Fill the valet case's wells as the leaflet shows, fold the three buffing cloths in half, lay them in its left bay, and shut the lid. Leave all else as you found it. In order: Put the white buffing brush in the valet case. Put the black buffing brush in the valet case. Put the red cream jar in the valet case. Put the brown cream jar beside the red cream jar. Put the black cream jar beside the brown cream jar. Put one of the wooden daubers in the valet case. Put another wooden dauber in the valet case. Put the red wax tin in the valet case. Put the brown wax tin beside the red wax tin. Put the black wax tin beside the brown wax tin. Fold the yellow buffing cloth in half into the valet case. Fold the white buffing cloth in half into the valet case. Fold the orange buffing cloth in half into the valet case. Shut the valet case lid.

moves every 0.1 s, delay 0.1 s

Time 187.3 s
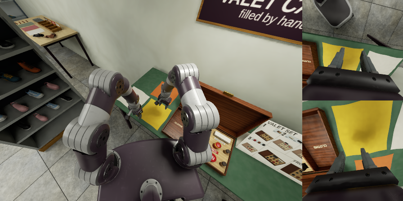C555 R526684366500600500420500560049e532567329 L474681340499600499420500560049e466560311 E492555

R498525535 L531530511
R498525534 L530530511501501499500
R497528530 L526532509
R498530524 L521534507
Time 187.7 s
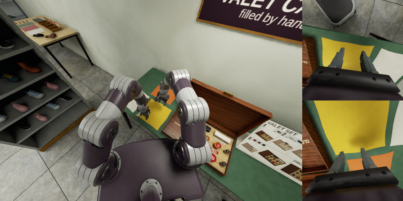C555 R525695381500600500420500560049e531582338 L487694344499600499420500560049e475573317 E492555

R499530514 L512533504
R499528506 L505529501
R499522501 L501522499
R499516499 L500516499
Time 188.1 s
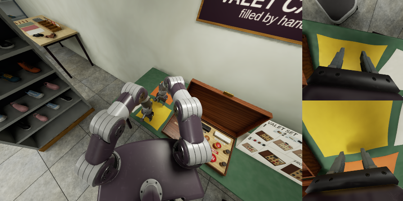C555 R524708387500600500420500560049e531596343 L493708346500600499421500561049e480586321 E492555

R499508499 L499508499
R499502499500500500500
hold
hold
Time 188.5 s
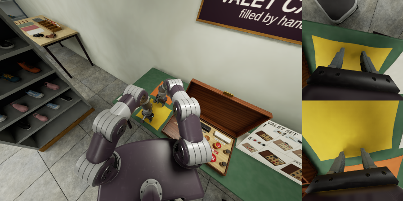C555 R524713388500600500420500560049e531601344 L493712346500600500421500561049e481590322 E492555

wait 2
R500500499 L500501499
R499501499 L499502498
R499502499 L499503497
R498503499 L498503497
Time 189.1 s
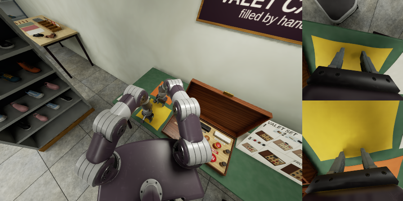C555 R524713388500600500420500560049e531601344 L493713346500600500421500561049e481591322 E492555

R498503499 L498503498
L499502498
R499500499 L499501498
hold
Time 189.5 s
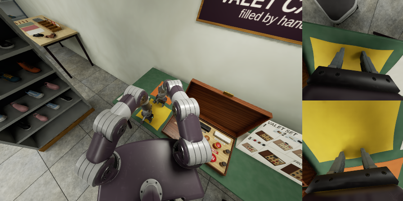C555 R524714388500600500420500560049e531602344 L493714346500600500421500561049e481592322 E492555

hold
hold
L500500499
R500501499 L500501499
R500502499 L500501499
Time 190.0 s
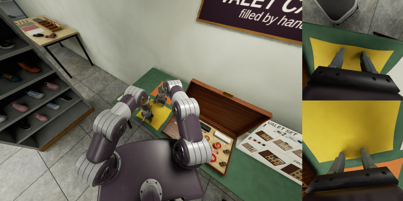C555 R524715388500600500420500560049e530602344 L493715346500600500421500561049e481592322 E492555

R500502499 L499502499
R499502499 L499502499
R499502499 L500502499
R499502499 L500501500
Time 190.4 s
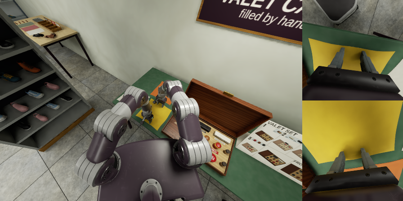C555 R524716388500600500420500560049e531604344 L492716345500600500421500561049e481593323 E492555

R500502499 L500502500
R500502499500501500496 L500502499500500500494
R500503499
R500502499500500500500
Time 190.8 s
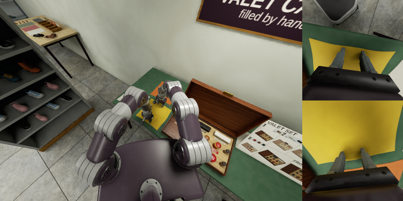C555 R524717388500600500421500561048e531605345 L493716346500600500421500561045e481594323 E492555

R499502499500499500497
hold
hold
R499502499500500501494 L499502500501500500494
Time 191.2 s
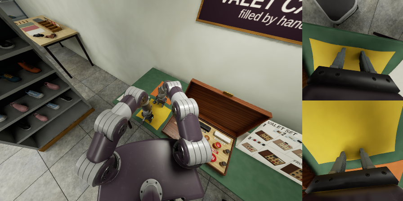C555 R524717388501600500420501561043e530605345 L493716346500600500421500561044e481594323 E492555

R499501499
hold
hold
R499502499500500500494 L499502500500499500494
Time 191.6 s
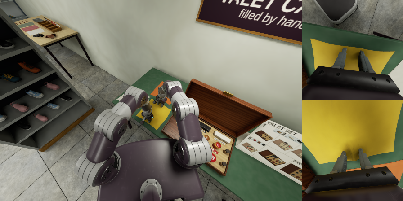C555 R524717388500600500420500561038e530605345 L493716346500600500421500561038e481594323 E492555

hold
L499501499
R499501500
R499501500501500500494 L499502499500500500494
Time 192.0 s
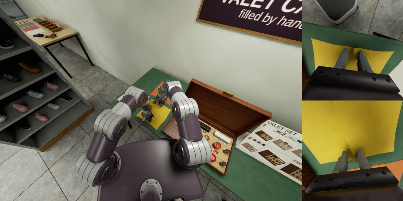C555 R524717388500600500421501561033e530605345 L493716346500600500420500560033e481594323 E492555

hold
R500502499
hold
R499501499500500500494 L499502499501500500493
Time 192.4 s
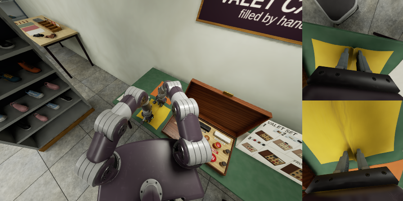C555 R524717388501600500421500561027e530605345 L493716346500600500420500560027e481594323 E492555

hold
R499502499
hold
R499502499500500501493 L499502499500501500495
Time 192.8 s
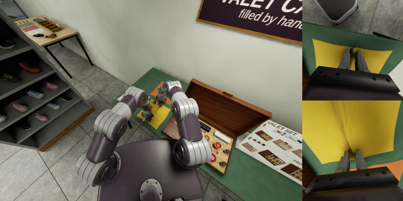C555 R524717388501600500421500561022e530605345 L493716346500600500420500560021e481594323 E492555

R499501499
L499502499500500500500
R499502499
R499502499500500500495 L499502499500500500494
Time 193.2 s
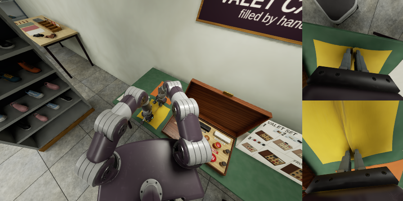C555 R524717388500600500421500561015e530605345 L493716346500600500420500560016e481594323 E492555

hold
hold
hold
R499501499500500500496 L499502499500500500496
hold
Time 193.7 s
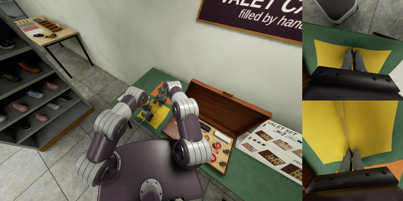C555 R524717388500600500421500561011e530605345 L493716346500600500420500561011e481594323 E492555

R500502499500500500503 L499502499501500499503
hold
R500502499500500500495 L499502499500500500495
hold
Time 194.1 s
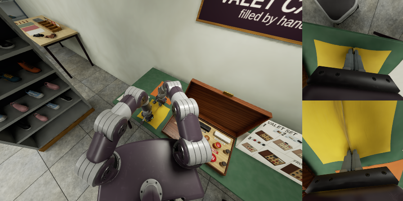C555 R524717389500600500421500561006e530605345 L493716346501600500420500560005e481594323 E492555

hold
hold
R500501498
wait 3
R500499499 L499499499
R500495498 L499496499
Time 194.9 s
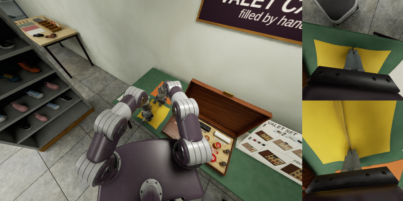C555 R524717388500600501421500561002e530605345 L493716346500600500420500560002e481594323 E492555

R500490498 L500491499
R500485498 L500486499
R500481499500499500500 L499481498
R500479499 L499479499
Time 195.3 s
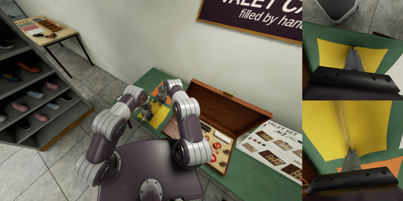C555 R524712388500600500421500561002e530601344 L493712345500600500420500561002e481591322 E492555

R499477499 L500478499
R499477499 L500478499
R499477499 L499478499
R500478499 L499478499
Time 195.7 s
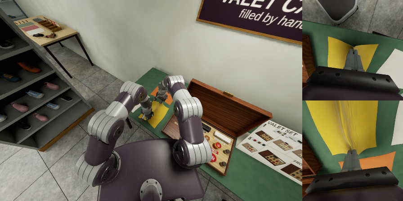C555 R524704388500600500420500560002e531593343 L493704346500600500420500561002e480583320 E492555

R500478499 L499478499
R500477499 L500478498
R499477499 L500478499
R499477499 L499478499
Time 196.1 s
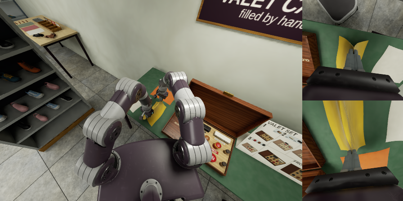C555 R524694388500600500420500560002e531586341 L493694346500600500420500561002e478575317 E492555

R499477499 L499478499
R500478499 L499478499
R500478499499500500500 L500477499
R500478499 L500478499
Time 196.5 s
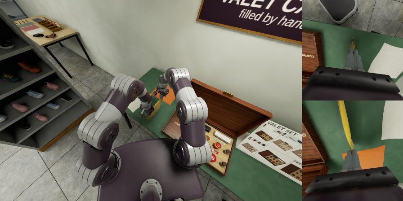C555 R524685388500600500420500560002e531579338 L493685346500600500420500561002e477568314 E492555

R500480499 L499481498
R499484499 L499484498
R499487499 L500488499
R499491499 L500492499
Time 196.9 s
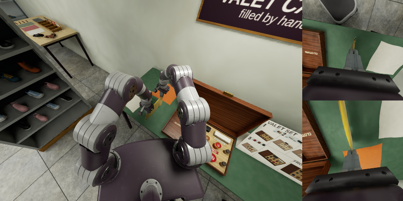C555 R524677388500600500420500560002e532574336 L493677346500600500420500561002e475562311 E492555

R500495499 L499495499
hold
hold
hold
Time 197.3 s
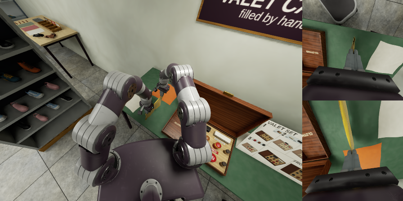C555 R524676388500600499420501560002e532573336 L493676346500600500420500561002e475561310 E492555

hold
hold
hold
hold
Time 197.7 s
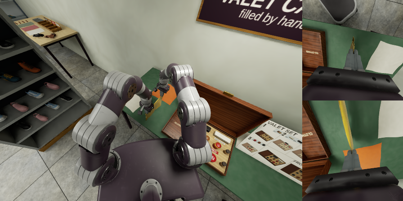C555 R524676388500600499420500560002e532573336 L493676346500600500420500561002e475561310 E492555

hold
L500499499
hold
hold
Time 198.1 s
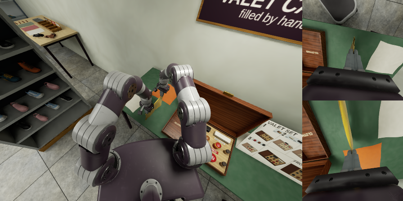C555 R524676388500600499420500560002e532573336 L493676346500600500420500561002e475561310 E492555

hold
hold
hold
hold
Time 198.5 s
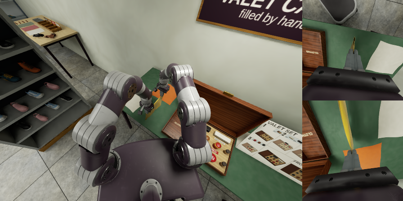C555 R524676388500600499420500560002e532573336 L493676346500600500420500561002e475561310 E492555

hold
hold
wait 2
B499498500
B493490500
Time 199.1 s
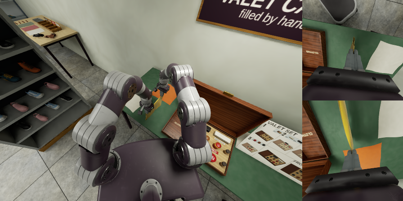C555 R524676388500600499420500560002e532573336 L493676346500600500420500561002e475561310 E492555

B484479500
B475467500
L505498496501500501500 B469458500
B466453500
